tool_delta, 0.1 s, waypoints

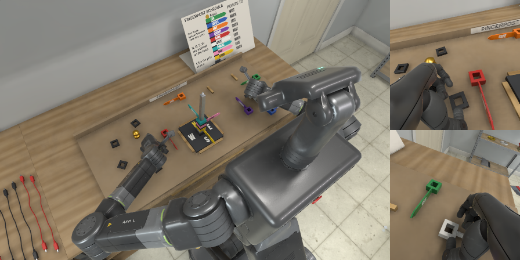R 301 965 829, -19 93 31, 86 0 52, 25, tips 17 19 106, 16 74 108, 6 43 74, -10 40 66, -22 39 59. L -144 965 530, 31 90 32, 72 0 -69, 26, tips 16 -18 106, 16 -76 108, 6 -43 74, -10 -41 66, -22 -39 59. Base. Camera 1004, 1 85 53, 100 -1 0

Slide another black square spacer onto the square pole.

R500501501500500500501t500500500i500499500m500500499r500500500l500501499 L499500503500500500501t500500500i500499500m500500500l500500500 B500501500
